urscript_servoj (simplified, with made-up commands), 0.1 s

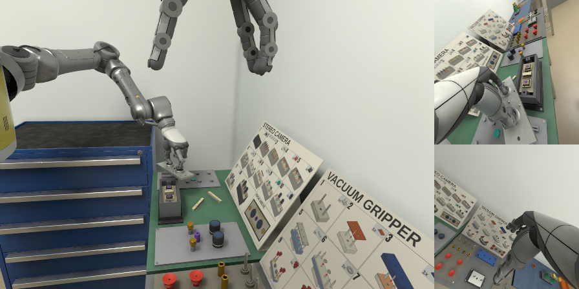R joints 81 84 -40 98 -93 92 -146, 569 -335 499, 0 0 -100, 100 0 0, 104, tips 9 -10 133, 25 112 135, 7 113 135, -11 113 131. L joints 69 81 -97 125 66 -22 15, 548 267 98, 0 -2 -100, -58 81 -1, 19, tips 16 -26 122, 19 -75 124, 7 -49 68, -11 -47 60. Torso joints 793. Base. Camera 516 -672 509, 19 93 -32, 98 -18 4
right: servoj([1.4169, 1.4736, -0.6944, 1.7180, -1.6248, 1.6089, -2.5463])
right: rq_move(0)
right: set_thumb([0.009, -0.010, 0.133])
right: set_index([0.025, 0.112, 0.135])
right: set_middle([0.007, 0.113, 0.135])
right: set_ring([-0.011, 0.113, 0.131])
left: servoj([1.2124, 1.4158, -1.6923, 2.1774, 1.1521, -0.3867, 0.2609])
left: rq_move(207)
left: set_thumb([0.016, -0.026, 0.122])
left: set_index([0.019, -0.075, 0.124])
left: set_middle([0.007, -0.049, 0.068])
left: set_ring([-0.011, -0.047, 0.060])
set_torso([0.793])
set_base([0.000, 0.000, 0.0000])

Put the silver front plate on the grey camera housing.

right: servoj([1.4163, 1.4740, -0.6941, 1.7175, -1.6241, 1.6080, -2.5470])
left: servoj([1.3650, 1.3333, -1.7558, 2.1790, 1.5676, -0.4116, -0.2088])
left: rq_move(244)
left: set_thumb([0.017, -0.046, 0.116])
left: set_index([0.021, -0.055, 0.116])
left: set_ring([-0.011, -0.047, 0.061])
set_base([0.000, 0.000, 0.0003])
